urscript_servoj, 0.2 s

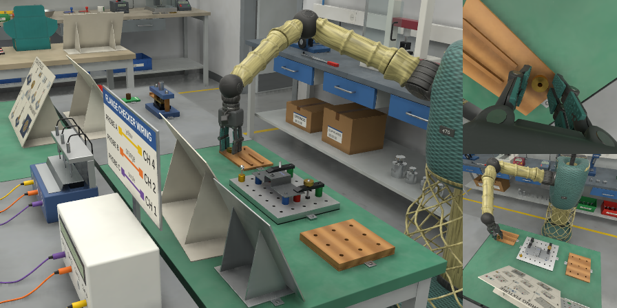R joints 128 54 33 91 113 67 -3, 769 -493 33, 0 2 -100, 41 -91 -1, 43. Torso joints 568. Camera 1745 1141 753, -48 -80 -37, -86 51 1
servoj([2.2369, 0.9447, 0.5809, 1.5965, 1.9775, 1.1615, -0.0450])
rq_move(157)
set_torso([0.568])

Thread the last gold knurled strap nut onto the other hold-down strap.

servoj([2.2360, 0.9442, 0.5813, 1.5951, 1.9783, 1.1619, -0.0461])
rq_move(248)
